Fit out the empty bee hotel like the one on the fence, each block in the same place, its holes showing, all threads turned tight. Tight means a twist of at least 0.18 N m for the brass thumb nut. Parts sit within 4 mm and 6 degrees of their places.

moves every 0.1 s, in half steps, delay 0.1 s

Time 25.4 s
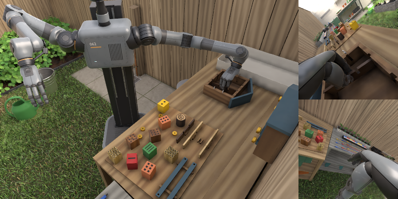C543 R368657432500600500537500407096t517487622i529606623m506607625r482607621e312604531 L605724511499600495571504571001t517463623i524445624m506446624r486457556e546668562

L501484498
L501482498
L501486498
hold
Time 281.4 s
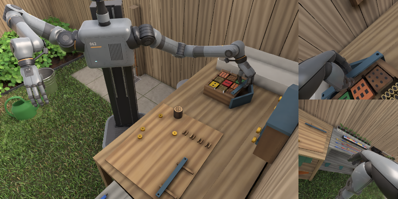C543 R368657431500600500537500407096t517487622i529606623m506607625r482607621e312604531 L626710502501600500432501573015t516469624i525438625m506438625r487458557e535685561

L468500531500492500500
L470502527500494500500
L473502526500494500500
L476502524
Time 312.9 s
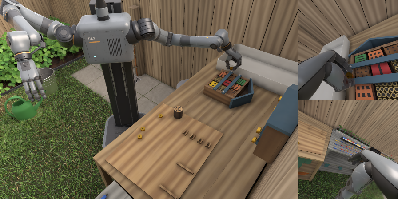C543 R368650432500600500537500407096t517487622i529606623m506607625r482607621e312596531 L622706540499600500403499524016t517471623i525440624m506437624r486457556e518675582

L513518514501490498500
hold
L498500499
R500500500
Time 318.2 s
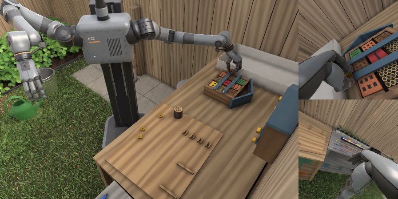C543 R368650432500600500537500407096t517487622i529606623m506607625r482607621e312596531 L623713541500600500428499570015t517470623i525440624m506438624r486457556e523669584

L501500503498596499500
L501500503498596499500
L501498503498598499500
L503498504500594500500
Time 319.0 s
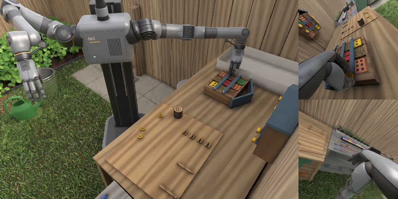C543 R367650432500600500537500407096t517487622i529606623m506607625r482607621e312596531 L622713541499600499541501591015t518470623i525440625m506438624r486457556e550653557

L504494502503522499500
hold
L504496502
hold
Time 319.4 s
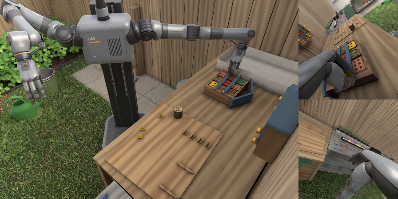C543 R368650432500600500537500407096t517487622i529606623m506607625r482607621e312596531 L622713541499600500549500587015t518469623i525439625m506437625r486457556e553650551

Lt500476491i499516494m500513494
hold
Lt500485496i499510497m500508497
L502498501t501498500i500502500m500502500
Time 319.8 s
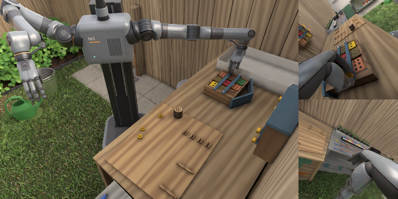C543 R368650431500600500537500407096t517487622i529606623m506607625r482607621e312596531 L622713541499600500550500587015t517469623i525439625m506437625r486457556e553650550

L503500499500494500500t501501500i500499500m500499500
L503502499500486500500t501501500i500499500
L500504500500470500500t500501499i500498499m500498499
L498504499502448501500t500502499i500498499m500498499
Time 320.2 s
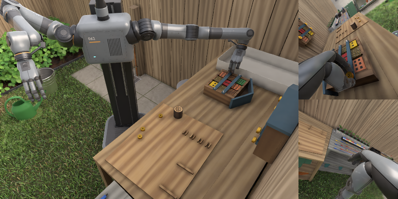C543 R368650431500600500537500407096t517487622i529606623m506607625r482607621e312596531 L623714541500600500539500592020t518472624i525436625m506435625r486457556e550653558

L498502499502430501500t499507500i501491500m500493500r500501503
L496500498500414500500i501490500m500493500r500501505
L496500498500400500500t499504500i501494500m500496500r500500506
L497500496500394500500i500499500r500501506
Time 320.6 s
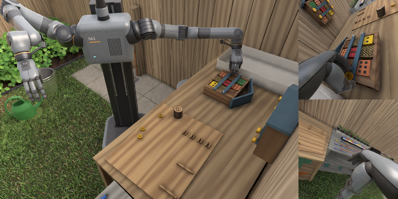C543 R368650432500600500537500407096t517487622i529606623m506607625r482607621e312596531 L623714542499600501478498598034t517478624i526427625m506428625r487458561e534663578

L500502496500394500500r500501505e421538551
L502504496498394499500i500501500r500501504e432552523
L503502495498392499500
L503502495501392498500e463556480
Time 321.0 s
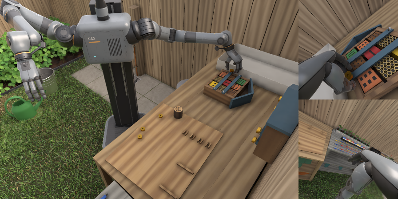C543 R368650432500600500537500407096t517487622i529606623m506607625r482607621e312596531 L623713541499600499415499553034t517478623i526428625m506428625r487459566e520672584

L504502497503394499500
L504502497502394501500
L504500500502392501500
L504500500503392499500
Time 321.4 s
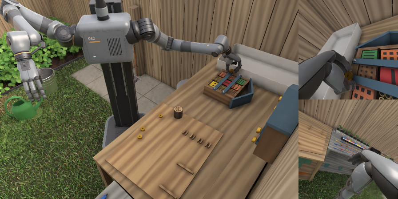C543 R368650432500600500537500407096t517487622i529606623m506607625r482607621e312596531 L623713541499600498403499477034t517478623i526428625m506428625r487459567e519683574

L504500500504392500500
L502500501504394502500
L502498501504392502500
L500500500504420502500e546494429
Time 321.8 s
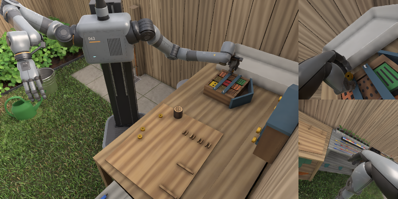C543 R368650431500600500537500407096t517487622i529606623m506607625r482607621e312596531 L624714541501600499448499415034t517478623i526428625m506428625r487459567e529687554

L500498500504462502500
L499498502
hold
Lt500501500i500501500
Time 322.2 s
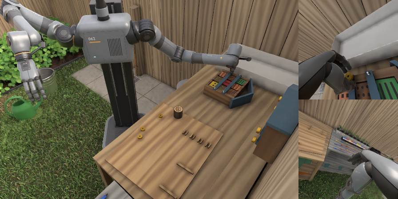C543 R368650432500600500537500407096t517487622i529606623m506607625r482607621e312596531 L623713541501600500463500407034t517478623i526428625m506428625r487459567e532686551

Lt500496500i500505500m500505500
L499500497
Li499505500m500505500
L497500501500502500500t500497501i499505500m500505500
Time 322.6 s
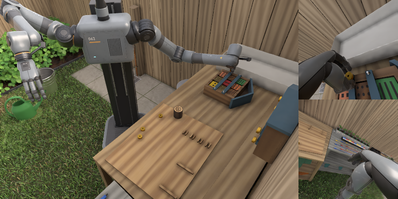C543 R368650431500600500537500407096t517487622i529606623m506607625r482607621e312596531 L623713541500600500463500407025t517475623i525433625m506433625r487459567e532686551

Li499505500m500505500
Lt499496500i499506500m500505500
L501500498500506500500t499494500i500501500m500500499
L499500497500516500500t500498499i500502499m500502499
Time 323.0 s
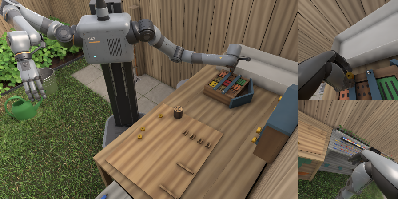C543 R368650432500600500537500407096t517487622i529606623m506607625r482607621e312596531 L623713541500600500461500408019t517472624i525437625m506436625r487459567e532686551

L499500497498544499500t501488497i499506498m500506498r500500499
L498502499497580501500t502480493i499512496m500512495r500500497
L496502498500600500500t503475491i499515495m500514494e450492587
L496502498500604500500r500500497
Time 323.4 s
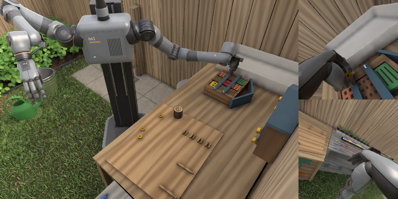C543 R368650431500600500537500407096t517487622i529606623m506607625r482607621e312596531 L623713541500600500421500439015t517469623i525438625m506436624r487459564e524686564

L496502498498606499500m500514494r500500497
L496502498497606501500r500500497
L496504498497608501500r500500497e487450568
L496504498497608501500
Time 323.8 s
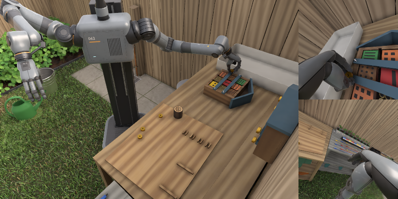C543 R368650432500600500537500407096t517487622i529606623m506607625r482607621e312596531 L623713541499600501400499504015t517469623i525439625m506437624r487459561e518682576

L496504498497606501500r500499497
L496504500497606501500
L497504501497606501500
L498502499497608501500r500499498
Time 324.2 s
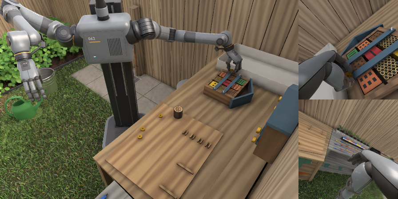C543 R368650432500600500537500407096t517487622i529606623m506607625r482607621e312596531 L623713541500600501441499581015t517470623i525439624m506437624r487458558e525667584

L500502500497606501500
L500502500497608501500
L501500498500592500500
L503500499500570500500
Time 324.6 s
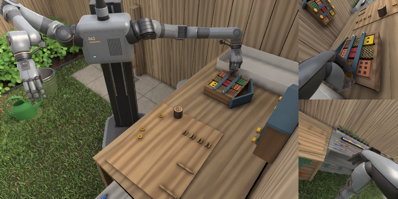C543 R368650432500600500537500407096t517487622i529606623m506607625r482607621e312596531 L623714541500600500512500599015t518470623i525440624m506438624r486458556e542659570

L503498499500556500500i499512496m500512496
L503500499500550500500
L503498499500540500500
L503496499502520501500
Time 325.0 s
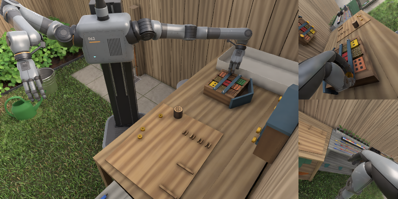C543 R368650432500600500537500407096t517487622i529606623m506607625r482607621e312596531 L622714541500600499547500588015t519470623i525439625m506438625r486458556e552651553

L503498499502506501500t500475491i499513495m500512494
hold
L501498498
hold
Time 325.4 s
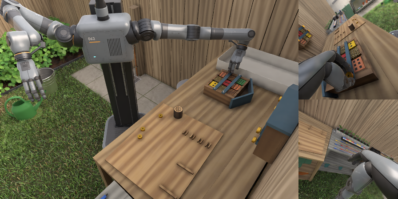C543 R368650432500600500537500407096t517487622i529606623m506607625r482607621e312596531 L622714541500600500550500587015t518470623i525439625m506438625r486458556e553650550

hold
hold
Lt500486496i499507498m500507497
L501496498502496501500t500499500i500501500m500501500
L502496496502488501500t500501500i500499500m500499500
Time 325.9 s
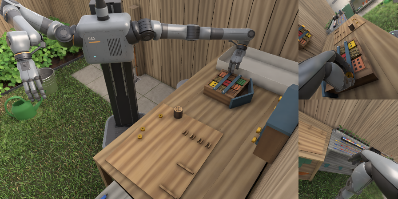C543 R368650431500600500537500407096t517487622i529606623m506607625r482607621e312596531 L622714541500600500549500587017t518471624i525438625m506437625r486458556e553651551

L501498498500476500500t500501500i500499500m500499500
L499502497500450500500t500501500i500498500m500498500e457528590
L496502498502428501500t500501500i500497500m500497500
L496502498499412502500t499506499i501491499m500493499r500501503
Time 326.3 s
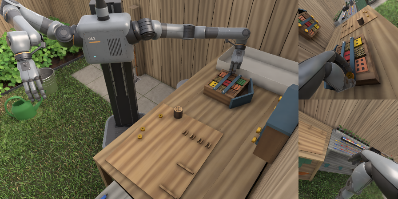C543 R368650431500600500537500407096t517487622i529606623m506607625r482607621e312596531 L623714541500600501517499598023t518474624i525436625m506435625r486458556e544656568

L496502498499400502500t499506499r500502506
L497502496500396500500i500495500m500496500r500502508e415538575
L499502497500394500500t499501500e417554547
L501502498500392500500t499499500r500500504e429556524
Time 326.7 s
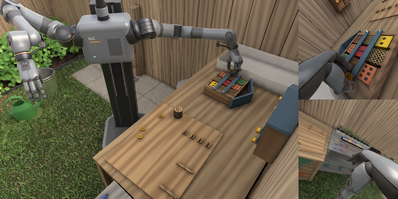C543 R368650432500600500537500407096t517487622i529606623m506607625r482607621e312596531 L623714541499600501445499583035t517480623i526428625m506429625r487460564e527665584

L504502497500390500500r500500503
L504502497501394498500e463550489
L504500497501394498500
L504500500503392499500
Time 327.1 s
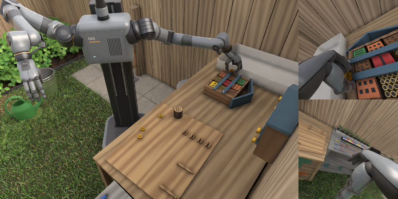C543 R368650432500600500537500407096t517487622i529606623m506607625r482607621e312596531 L623713541499600499402500519034t516479623i526428625m506429625r487460567e518676582

L504502500502392501500
L504502500502392501500
L504500502504392500500
L503500504504392500500
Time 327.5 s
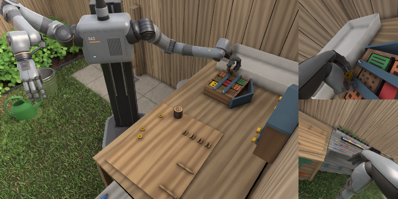C543 R368650432500600500537500407096t517487622i529606623m506607625r482607621e312596531 L623714541500600498412499452034t516479623i526428625m506429625r487460567e521683572

L504500502504390502500e558506402
L502498501504416502500
L500498500504458502500
hold
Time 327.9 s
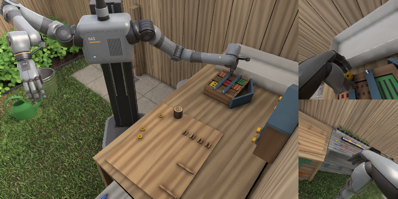C543 R368650431500600500537500407096t517487622i529606623m506607625r482607621e312596531 L624714541500600499462500407034t516478623i526428625m506429625r487460567e532685552

hold
hold
L498498499t500496500i499505500m500505500
L498498499
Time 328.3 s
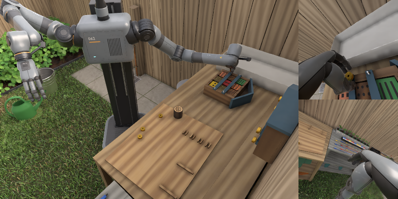C543 R368650432500600500537500407096t517487622i529606623m506607625r482607621e312596531 L623713541500600500463500407032t516478623i526430625m506430625r487460567e533685552

Li499506500m500505500
L499498502500502500500t500497501i499506500m500505500
Lt500497501i499506500m500505500
L498500499500502500500t500496500i499506500m500506500
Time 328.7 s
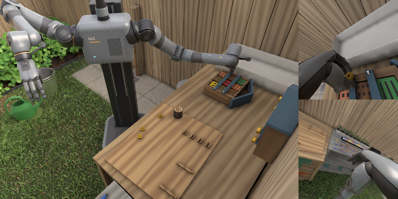C543 R368650432500600500537500407096t517487622i529606623m506607625r482607621e312596531 L623713541500600500462500408021t517474624i525437625m506436625r487460567e532685552

L499500497500510500500t500494500i500501500m500500499
L499502497500526500500t501493498i500504498m500504498
L499502497498558499500t502484495i499509496m500508496r500500497
L499502497498588499500t502476492i499514495m500513495e455496582
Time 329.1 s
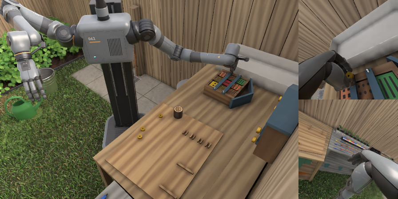C543 R368650431500600500537500407096t517487622i529606623m506607625r482607621e312596531 L623713541500600500442500418017t517470623i525438625m506436625r487460566e529686558

L496502498498604499500t502476491i499515495m500514494r500500497
L496502498500606500500r500500497
L496504498500606500500r500500497e462466577
L496504498497606501500r500500497
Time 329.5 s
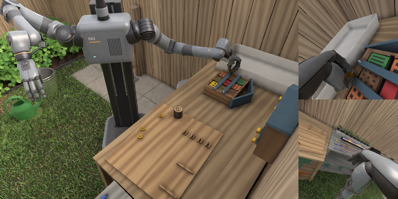C543 R368650432500600500537500407096t517487622i529606623m506607625r482607621e312596531 L623713541500600501401500483015t517469623i525439625m506437624r487460562e519681576

L496504498497606501500r500500497
L496504498497606501500
L496504498497606501500r500499498
L496506500497606501500
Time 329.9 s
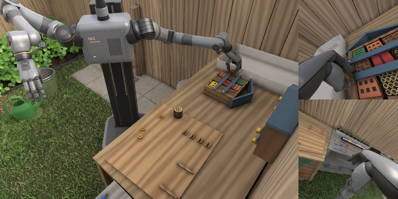C543 R368650432500600500537500407096t517487622i529606623m506607625r482607621e312596531 L623713541500600501413500550015t516470623i525439624m506437624r487460559e519672585

L497504501497606501500
L498502499499608502500r500499498
L500502500499608502500
L500502500499604502500
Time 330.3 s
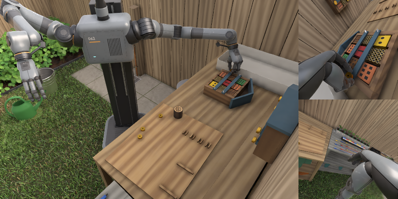C543 R368650432500600500537500407096t517487622i529606623m506607625r482607621e312596531 L623713541500600501484499599015t516471623i525440624m506437624r487458557e536661577

L502500501499584502500
L503500499500562500500
L503500499500552500500
L503500499500550500500
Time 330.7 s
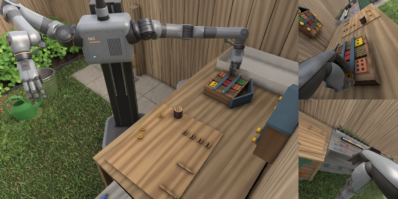C543 R368650432500600500537500407096t517487622i529606623m506607625r482607621e312596531 L622714541500600500536500593015t517471623i525440624m506438624r487458556e549654560

L502498501500534500500
hold
L503498499
hold
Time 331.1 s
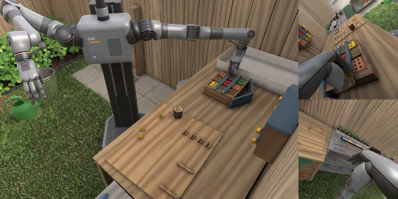C543 R368650431500600500537500407096t517487622i529606623m506607625r482607621e312596531 L622714541500600499550501587015t517470623i525439625m506438624r487458556e553650551

hold
L501500498500500500500
hold
hold
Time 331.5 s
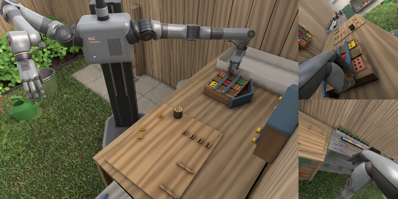C543 R368650432500600500537500407096t517487622i529606623m506607625r482607621e312596531 L622714541500600499550501587015t517470623i525439625m506438624r487458556e553650551

hold
Lt501477492i499512496m500512495r500499500
L502498501502498501500t500489497i500506498m500506498
L503496499502496501500t500501500i500499500m500500501r500501500
L501498498502488501500m500499500r500501500
L501500498502476501500t500501500i500499500m500499499
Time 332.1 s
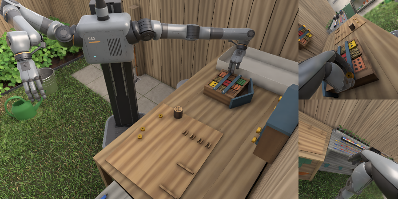C543 R368650431500600500537500407096t517487622i529606623m506607625r482607621e312596531 L623714541500600500547500588019t518473623i525437625m506436625r487458556e552651554

L498502499502450501500t500501500i500498500m500498499e459526591
L496502498502426501500t500503500i500497500m500497500
L496502500499412502500t500506499i501491499m500493500r500501504
L496500498499402502500t499506500i501492500r500502506
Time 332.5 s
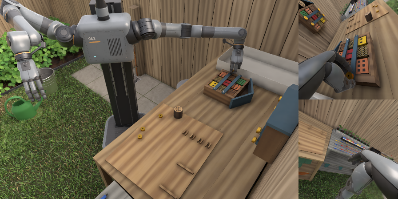C543 R368650432500600500537500407096t517487622i529606623m506607625r482607621e312596531 L623714541500600501500499600027t517476623i525433625m506433625r487459557e540657574

L497502496500394500500t499503500i500495500r500502506e412552569
L500502496500392500500t500500501r500500506e417562542
L502500496500392500500e427572514
L504502497500394500500t500499500r500499503e444568495
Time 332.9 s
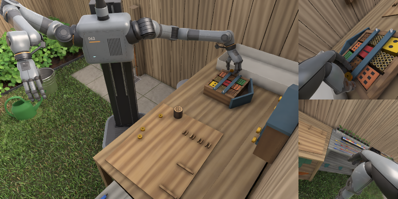C543 R368650432500600500537500407096t517487622i529606623m506607625r482607621e312596531 L623713541499600500429499570034t517479624i526428625m506429624r487460565e523669584

L504502497501392498500
L504500500503392499500r500500501
L504500500503392499500e498556444
L504502500503392499500
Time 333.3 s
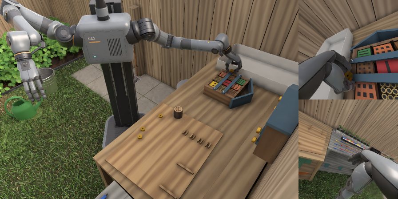C543 R368650432500600500537500407096t517487622i529606623m506607625r482607621e312596531 L623713541499600499400499499033t517478624i526428625m506429624r487460567e518681577

L504502500503392499500
L504500500502392501500
L504498502502390501500e554512411
L503498504504390502500
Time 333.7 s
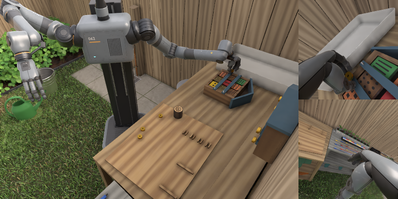C543 R368650431500600500537500407096t517487622i529606623m506607625r482607621e312596531 L623714541500600498424499435033t517478624i526428625m506429624r487460567e523687564

L501498503504416502500
L498498499504458502500
hold
hold
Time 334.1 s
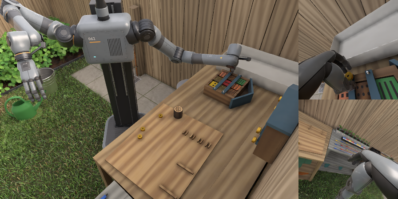C543 R368650431500600500537500407096t517487622i529606623m506607625r482607621e312596531 L623714541500600499462499407033t517478624i526428625m506429624r487460567e532687550

hold
Lt500495500i500505500m500505500
L501498498
Lt500495500i500505500m500505500
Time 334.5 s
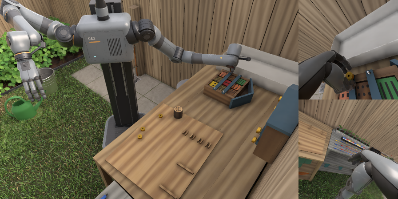C543 R368650431500600500537500407096t517487622i529606623m506607625r482607621e312596531 L623714541500600500462500407029t517476624i526431625m506431624r487460567e532687550

Lt500496500i500505500m500505500
Lt500496500i500505500m500505500
L498500499500502500500t500496500i500505500m500502500
L498500499500512500500t500501500i499505500m500499500
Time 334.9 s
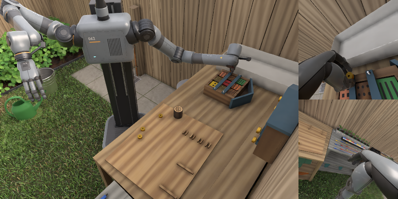C543 R368650432500600500537500407096t517487622i529606623m506607625r482607621e312596531 L623713541500600500462500407020t517472624i525437625m506436625r487460567e532687550

L498502499500526500500t500495499i500503499m500504499
L498502499500558500500t501486496i499507498m500509497r500500498
L498502499498588499500t502479493i499509496m500511495r500500497e455500582
L496502498498602499500t501478492i499511496m500511495
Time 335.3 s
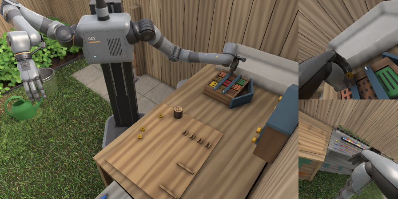C543 R368650431500600500537500407096t517487622i529606623m506607625r482607621e312596531 L623713541500600500428500430016t518470623i525438625m506437624r487460565e526687560

L496502498498606499500t502477492i499512496m500512495r500500497
L496502498498608499500t501477492m500513495r500500497e462468582
L496504498498608499500i499512496r500500497
L496504498497608501500r500500497
